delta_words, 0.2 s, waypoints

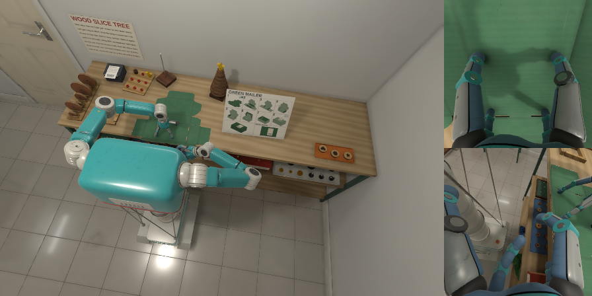R -186 1324 601, -75 65 13, 46 38 80, 126, tips 0 -98 106, 46 0 123, 0 84 117, 7 0 111. L -305 1364 801, 1 100 0, 60 0 -80, 126, tips 0 73 123, 74 0 123, 0 -74 122, -73 0 122. Base. Camera 2176, 4 90 44, 100 -5 0

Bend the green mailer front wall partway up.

R right 19 up 1 away 5 tipnear 2 ccw 1 tipleft 2t500499499i500500500m500501500r500500500 L left 1 down 10 near 3 cw 1 close 8t500498501i495500502m500510503r506500503
